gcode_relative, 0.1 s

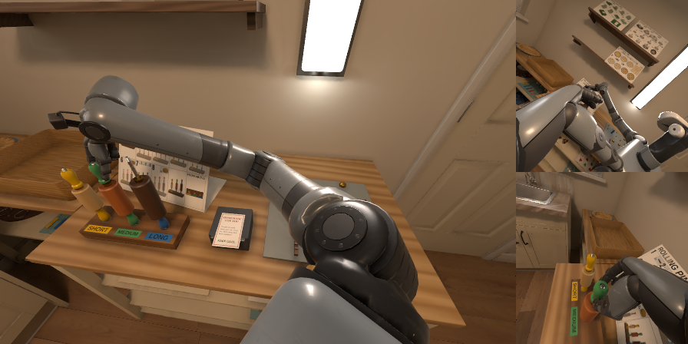R 655 -84 255, -9 32 -94, 100 4 -8, 5, tips 18 32 123, 25 61 124, 6 45 63, -14 43 56. L 169 295 547, -27 -93 -24, -96 28 -1, 96, tips 17 13 122, 29 -106 123, 6 -107 125, -18 -107 121. Base. Head -49 40. Camera 106 -64 569, 50 -58 -64, -76 -65 0

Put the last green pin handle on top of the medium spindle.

T1 G91 G1 X-0.2 Y-0.5 Z-1.7 A0.0 B0.0 C0.0 S0.0
